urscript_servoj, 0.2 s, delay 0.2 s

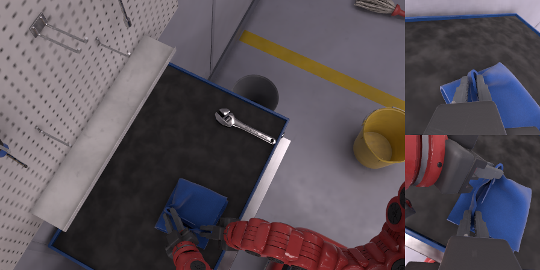R joints -22 4 -29 27 -59 -26 -17, 554 98 52, 55 11 -83, 37 -92 12, 7. L joints 27 4 -15 25 19 -29 -42, 661 102 50, 62 -51 -59, -41 -86 30, 14. Torso joints 881. Camera 494 224 1313, 15 -28 -95, -89 -46 0
servoj([-0.3918, 0.0679, -0.4989, 0.4692, -1.0241, -0.4467, -0.2972]) # right
rq_move(234) # right
servoj([0.4668, 0.0632, -0.2558, 0.4317, 0.3337, -0.5017, -0.7263]) # left
rq_move(210) # left
set_torso([0.881])

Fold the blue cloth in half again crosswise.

servoj([-0.4134, 0.0766, -0.5000, 0.4715, -1.0435, -0.4564, -0.2866]) # right
rq_move(167) # right
servoj([0.4733, 0.0660, -0.2575, 0.4396, 0.3313, -0.5153, -0.7134]) # left
rq_move(170) # left
